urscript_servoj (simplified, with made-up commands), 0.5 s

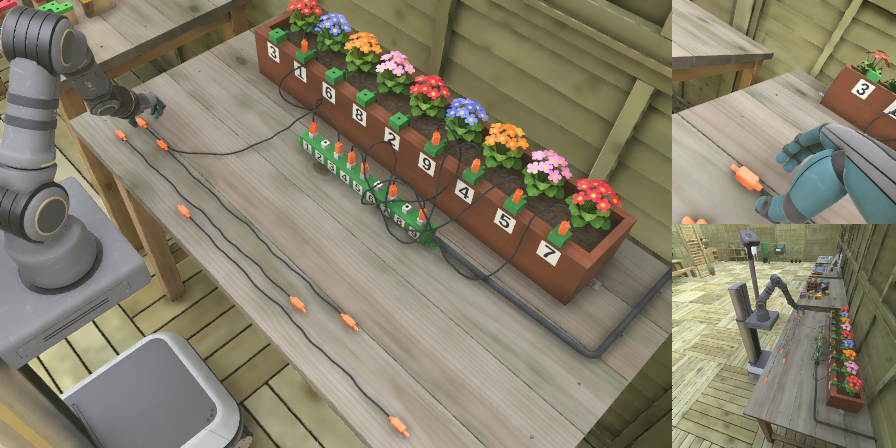R joints -23 31 21 124 52 -23 -17, 396 304 42, -3 31 -95, 100 8 0, 39, tips 13 14 104, 18 66 105, 4 65 105. Torso joints 565. Base. Camera 22 -801 1035, 40 45 -79, 75 -66 0
servoj([-0.4053, 0.5353, 0.3715, 2.1715, 0.8990, -0.3947, -0.2896])
rq_move(131)
set_thumb([0.013, 0.014, 0.104])
set_index([0.018, 0.066, 0.105])
set_middle([0.004, 0.065, 0.105])
set_torso([0.565])
set_base([0.000, 0.000, 0.0000])

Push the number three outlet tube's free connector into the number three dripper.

servoj([-0.4925, 0.6334, 0.3566, 2.0912, 0.9984, -0.4706, -0.3079])
rq_move(165)
set_thumb([0.013, 0.019, 0.104])
set_index([0.018, 0.059, 0.105])
set_middle([0.004, 0.059, 0.105])
